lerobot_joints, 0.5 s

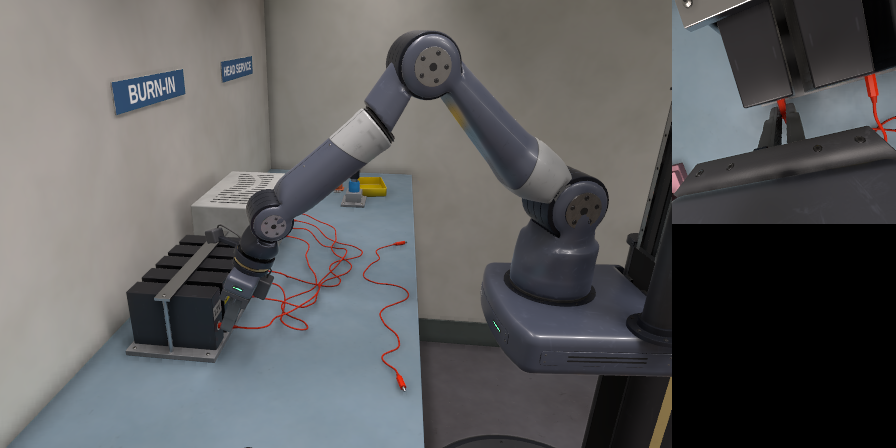R joints -11 55 74 -11 31 25, 658 96 62, 37 -3 -93, -9 -100 -1, 10. Torso joints 515. Camera 445 864 557, 3 -93 -37, -100 -3 1
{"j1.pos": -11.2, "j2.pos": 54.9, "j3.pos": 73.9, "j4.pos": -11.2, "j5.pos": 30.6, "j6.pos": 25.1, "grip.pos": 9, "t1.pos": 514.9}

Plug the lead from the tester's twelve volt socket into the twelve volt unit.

{"j1.pos": -11.2, "j2.pos": 54.8, "j3.pos": 73.9, "j4.pos": -11.6, "j5.pos": 30.8, "j6.pos": 25.9, "grip.pos": 22, "t1.pos": 514.9}
